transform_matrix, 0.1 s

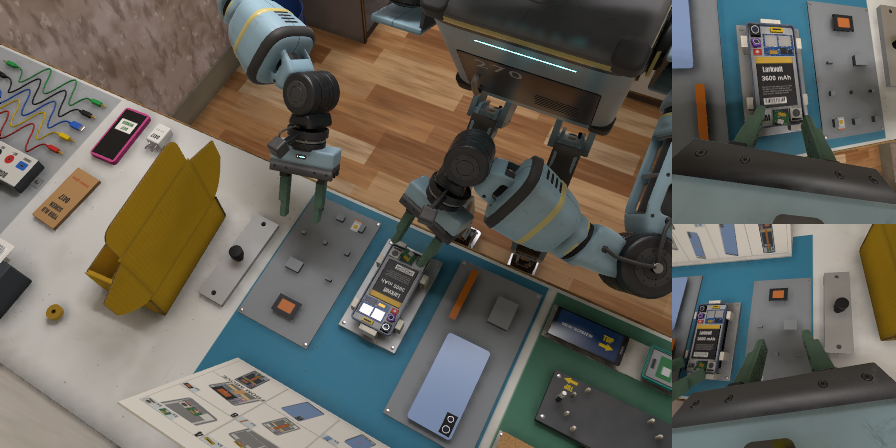R 515 -242 961, 63 15 -76, 23 -97 0, 50. L 469 -51 910, 48 -23 -84, -30 -95 9, 51. Base. Camera 882 154 1836, -37 -33 -87, -50 86 -11
right matrix: 0.744 0.225 0.629 0.515 0.172 -0.974 0.145 -0.242 0.646 0.000 -0.764 0.961; gripper: 0.050
left matrix: 0.823 -0.302 0.481 0.469 -0.211 -0.949 -0.235 -0.051 0.528 0.092 -0.844 0.910; gripper: 0.051
base: 0.000 0.000 0.000

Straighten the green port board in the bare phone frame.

right matrix: 0.744 0.223 0.630 0.515 0.171 -0.975 0.143 -0.242 0.646 0.001 -0.764 0.961
left matrix: 0.822 -0.304 0.481 0.470 -0.212 -0.948 -0.237 -0.051 0.528 0.093 -0.844 0.910; gripper: 0.048
